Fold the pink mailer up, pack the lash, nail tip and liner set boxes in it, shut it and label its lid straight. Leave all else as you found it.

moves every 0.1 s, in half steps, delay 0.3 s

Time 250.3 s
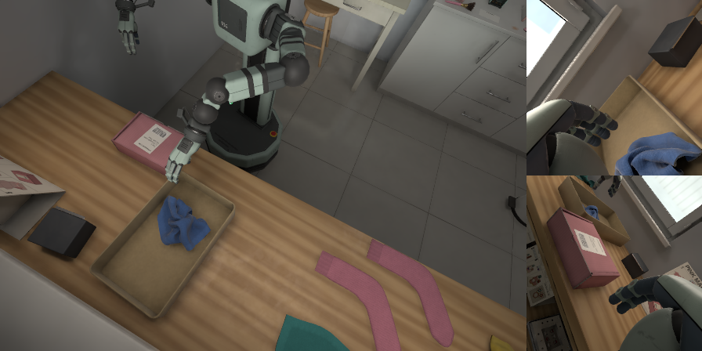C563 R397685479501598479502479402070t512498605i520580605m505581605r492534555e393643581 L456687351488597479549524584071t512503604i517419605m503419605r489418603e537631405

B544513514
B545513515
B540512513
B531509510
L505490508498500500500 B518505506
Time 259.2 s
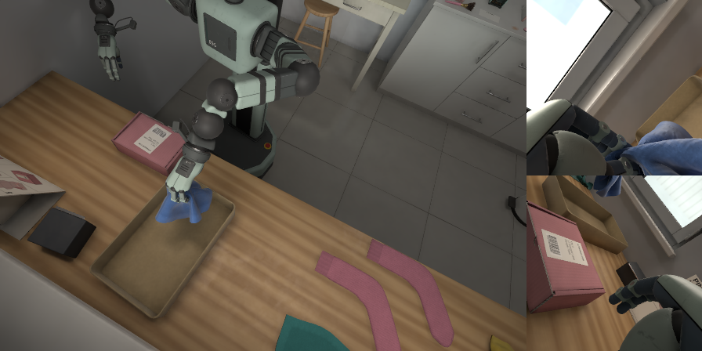C563 R389685445502598479509479403070t512498605i520580605m505581605r492534555e379643546 L464661319489597478544524586003t512473605i518457606m504457606r489461603e539620385

L540500501
L578504500e564520501
L598506500
L596504498
L592504499
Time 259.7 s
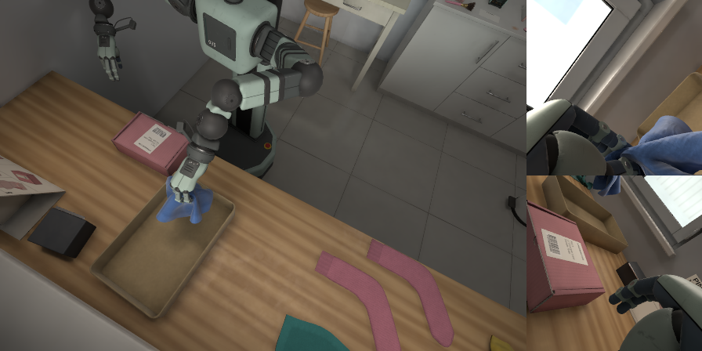C563 R389685445502598479509479403070t512498605i520580605m505581605r492534555e379643546 L472661319489597478544524586003t512473605i518457606m504457606r489461603e546621386

L590504501502498500500
L592506499
L592506499
L592504501
L592504501
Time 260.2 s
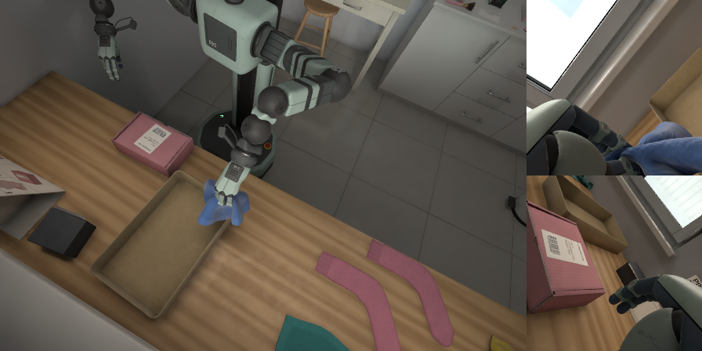C563 R389685445502598479509479403070t512498605i520580605m505581605r492534555e379643546 L497663318489597479543524587003t512473605i518457606m504457606r489461603e566628391

L590506499500500498500
L588512499
L576526500
L564544501
L550562500
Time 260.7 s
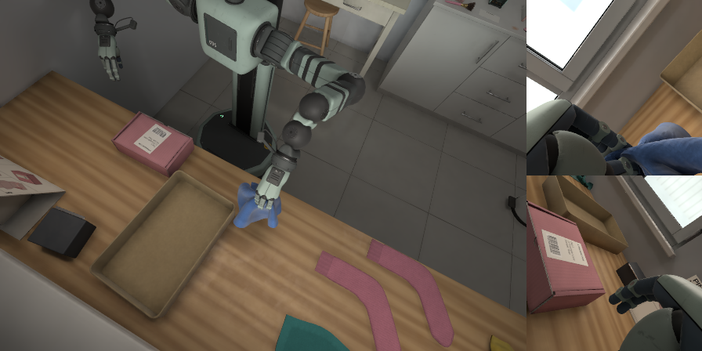C563 R389685445502598479509479403070t512498605i520580605m505581605r492534555e379643546 L521665318489597478544524587003t512473605i518457606m504457606r489461603e580638398

L540576501
L536582501
L532582501
L526584502
L518586503
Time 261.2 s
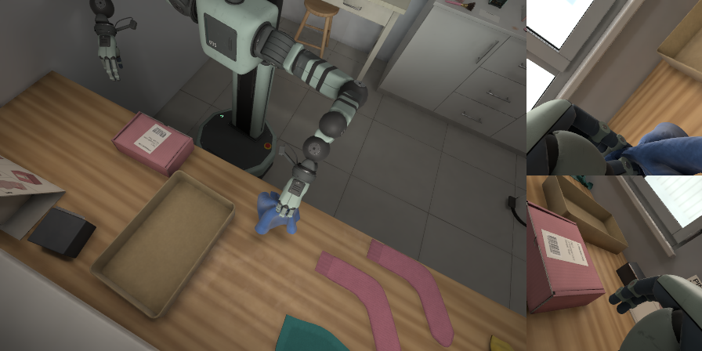C563 R389685444502598479509479403070t512498605i520580605m505581605r492534555e379643546 L534682317489597479544524587003t512473605i518457606m504457606r489461603e588650404

L508588503
L502588502
L502588502
L502582502t507455472i496527484
L502550502t504466484i498515493m500505496r499492501
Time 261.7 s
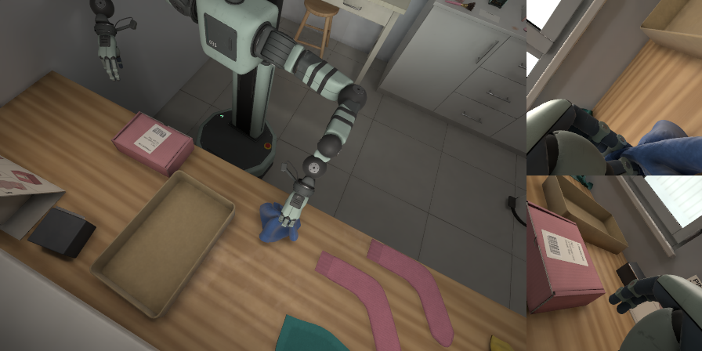C563 R389685445502598479509479403070t512498605i520580605m505581605r492534555e379643546 L538706317489597479544524587003t512473605i518457606m504457606r489461603e591657407

Lt501497498i500489500m499484500r498476502
Lt500522500i500468501m499474500r500467501
L500498504t500528500i499468499m500471499r501471499
Lt501528499i499473497m500479499r502484497
L500498502t500512499i499490498r502493498
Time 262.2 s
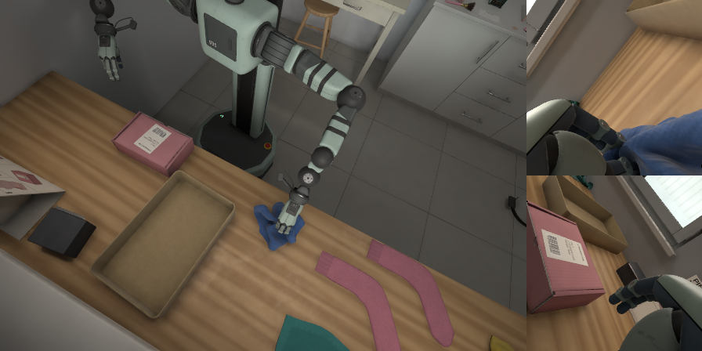C563 R389685445502598479509479403070t512498605i520580605m505581605r492534555e379643546 L538718317489597479544524587015t512473604i518447607m503444606r487441605e590656406

Li500499499m500497499r501497499
L500492502t500501500i500500501m500497500r501496500
L500464502t500505500i500496500m500494500r500493500
L500434502
L500418504
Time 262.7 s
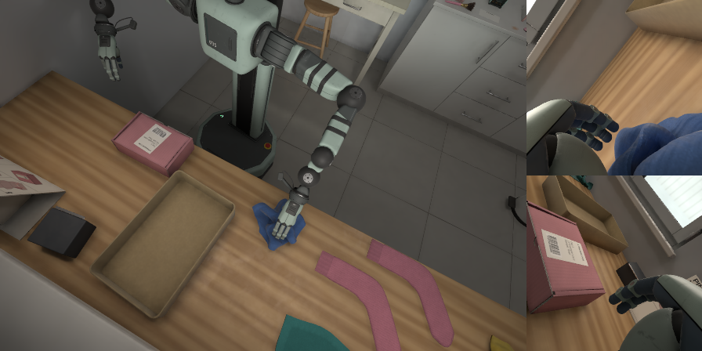C563 R389685444502598479509479403070t512498605i520580605m505581605r492534555e379643546 L538717317489597479544524587062t512498605i517423605m503424605r490424602e590656406

L502416506
L505422516t500504500i500496500m500496500r500496500
L509430533t500506499i500495500m500494500r500494500
L518440554i500495500
L522450572e519528536
